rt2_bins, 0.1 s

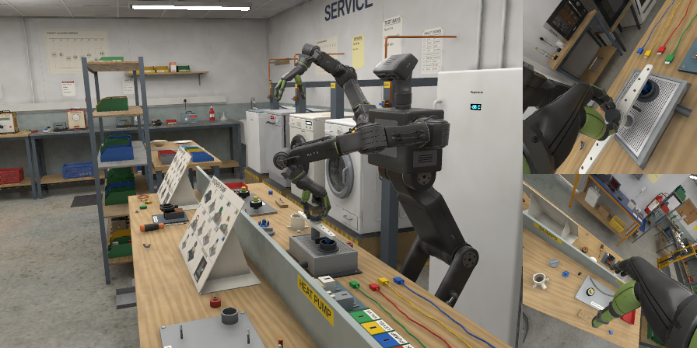R 381 -312 535, 0 0 -100, 100 0 0, 96, tips 15 -12 123, 21 106 124, 4 106 125, -13 107 122, -28 104 102. L 501 200 148, 0 -1 -100, 88 -48 1, 25, tips 14 -27 124, 24 -67 125, 6 -66 125, -10 -43 56, -22 -42 51. Base. Camera 1106 1557 600, -29 -94 -20, -95 30 -3

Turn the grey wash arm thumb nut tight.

0 128 128 128 128 128 128 0 128 128 128 128 128 128 128 128 128 128 128 128 128 128 128 128 128 128 128 128 128 183 128 130 128 128 126 128 128 126 128 128 128 128 128 128 128 128 128 128
